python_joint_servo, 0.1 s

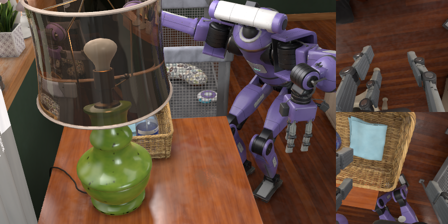R joints 136 95 -72 105 107 -103 87, 595 -300 859, -1 0 -100, -69 -72 1, 128. L joints 132 112 -78 108 106 -96 -15, 552 410 816, 0 -1 -100, -66 -75 1, 58. Torso joints 144. Camera 1663 843 1652, -63 -57 -54, -66 75 -2
right.servo_j([2.378, 1.665, -1.257, 1.832, 1.869, -1.802, 1.511])
right.gripper.move(0.128)
left.servo_j([2.304, 1.950, -1.359, 1.877, 1.844, -1.678, -0.258])
left.gripper.move(0.058)
torso.move(0.144)

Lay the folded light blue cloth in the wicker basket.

finish()
